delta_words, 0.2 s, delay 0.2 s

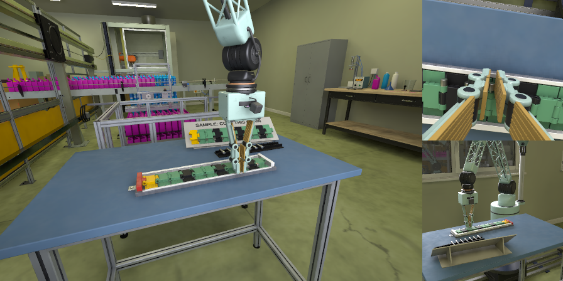R 88 284 601, 0 100 0, -95 0 -31, 9. Camera 324, -1 31 95, 100 3 0

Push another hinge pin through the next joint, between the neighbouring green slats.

R left 2 away 5 tipaway 1 close 9
